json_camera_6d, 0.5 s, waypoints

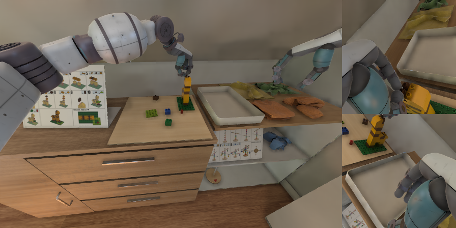R 443 -121 426, 0 81 59, -54 -50 68, 45, tips 21 25 153, 30 90 154, 6 90 154. L 79 -213 636, 12 81 57, -67 49 -56, 0, tips 24 -46 133, 28 -68 136, 9 -55 79. Base. Camera 1246, 0 -80 -59
{"right": {"position": [0.443, -0.121, 0.426], "rotation": [-0.839, 0.322, -0.440, -0.545, -0.496, 0.677], "gripper": 0.045, "thumb": [0.021, 0.025, 0.153], "index": [0.030, 0.090, 0.154], "middle": [0.006, 0.090, 0.154]}, "left": {"position": [0.079, -0.213, 0.636], "rotation": [0.737, 0.315, -0.599, -0.666, 0.493, -0.560], "gripper": 0.000, "thumb": [0.024, -0.046, 0.133], "index": [0.028, -0.068, 0.136], "middle": [0.009, -0.055, 0.079]}, "base": [0.000, 0.000, 0.000]}

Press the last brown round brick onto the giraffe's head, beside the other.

{"right": {"position": [0.442, -0.121, 0.426], "rotation": [-0.839, 0.322, -0.439, -0.545, -0.496, 0.677], "gripper": 0.045, "thumb": [0.021, 0.025, 0.153], "index": [0.030, 0.091, 0.154], "middle": [0.006, 0.090, 0.154]}, "left": {"position": [0.078, -0.207, 0.641], "rotation": [0.736, 0.315, -0.599, -0.666, 0.493, -0.560], "gripper": 0.000, "thumb": [0.025, -0.051, 0.131], "index": [0.028, -0.064, 0.134], "middle": [0.009, -0.055, 0.079]}, "base": [0.000, 0.000, 0.000]}
